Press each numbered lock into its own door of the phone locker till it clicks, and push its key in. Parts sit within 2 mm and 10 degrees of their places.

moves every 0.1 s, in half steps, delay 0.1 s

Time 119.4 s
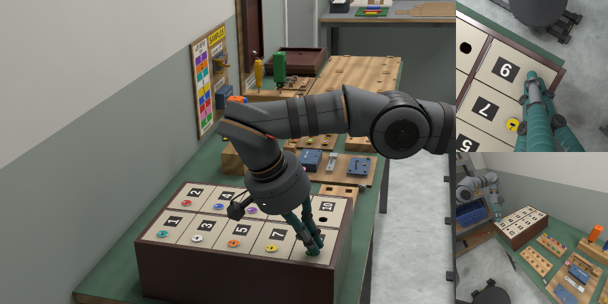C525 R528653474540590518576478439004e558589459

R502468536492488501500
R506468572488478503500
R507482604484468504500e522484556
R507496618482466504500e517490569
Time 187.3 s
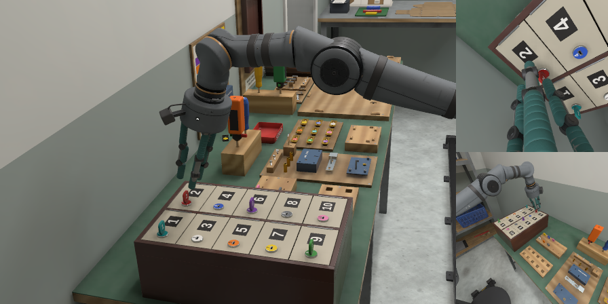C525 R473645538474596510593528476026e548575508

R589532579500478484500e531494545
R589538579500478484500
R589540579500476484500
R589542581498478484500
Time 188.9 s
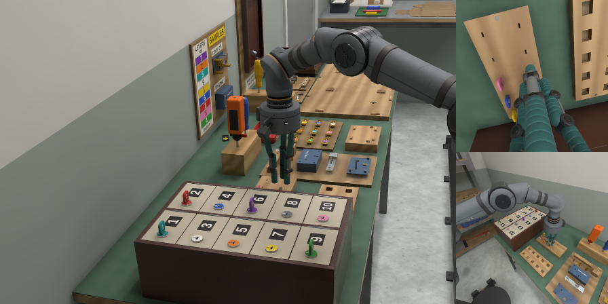C525 R523672581500600500598500521022e560581539

R498526498
R498532498e498524498
R498530500e498524500
R500524500e498522500
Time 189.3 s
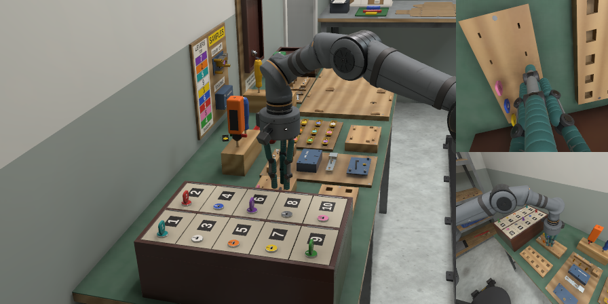C525 R522678580500600500598500521022e559585539

R500516502500500500478e502512498
R500508500
R500504500
hold
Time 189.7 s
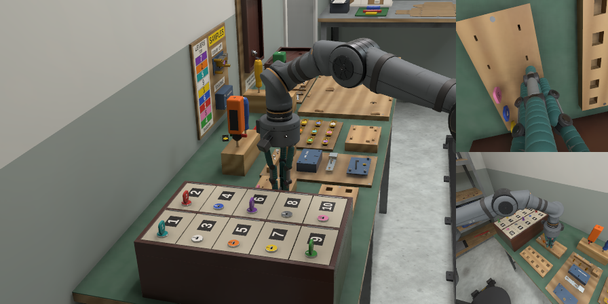C525 R522681580500600500598500521011e559587539

hold
hold
hold
hold
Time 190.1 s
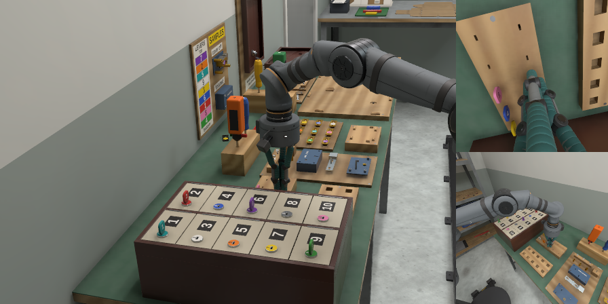C525 R522681580500600500598500521006e559587539

hold
hold
R500486500
R500470500
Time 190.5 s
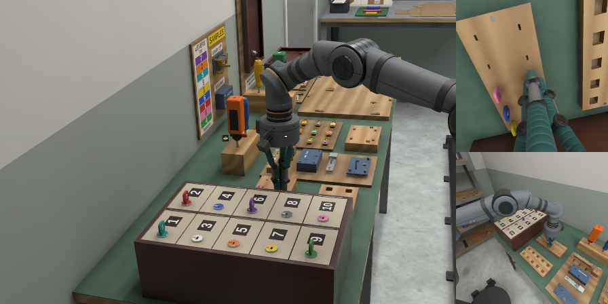C525 R522680580500600499598500521006e559586539

R502450496
R501432486
R500418460
R499414432
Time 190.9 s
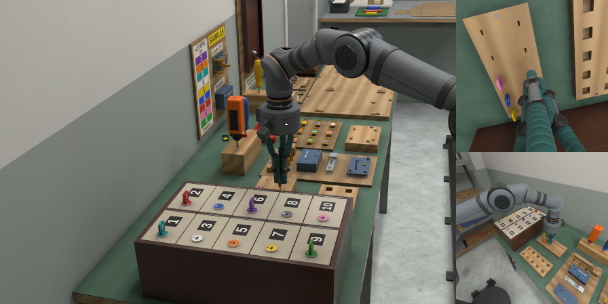C525 R522668578499600500598501521006e561576535

R498422410
R497436398
R497450392
R498458388500498498500
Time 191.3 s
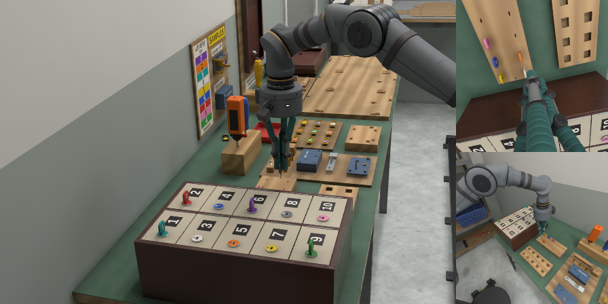C525 R521653562499600500598501521006e563565522

R498464384e515470414
R499468381
R497474382
R498480386
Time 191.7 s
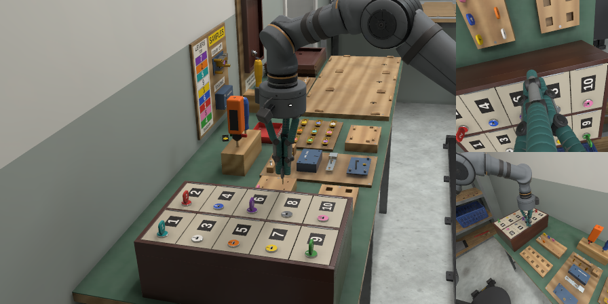C525 R521644533499600501598501522006e569556498

R499494400
R499506418
R499514450
R498518480
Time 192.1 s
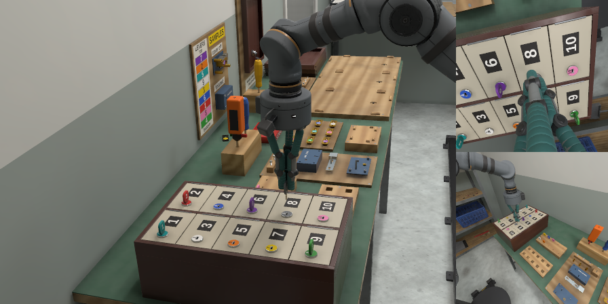C525 R520643513500600501598500522006e571553487

R500512496
hold
hold
hold
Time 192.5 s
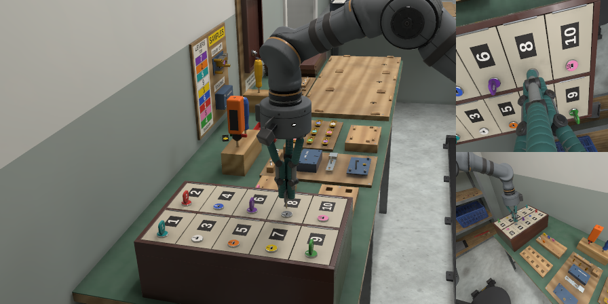C525 R520645512500600500598500522006e571554487

R500502500
R500506498
R500508496
R500510496
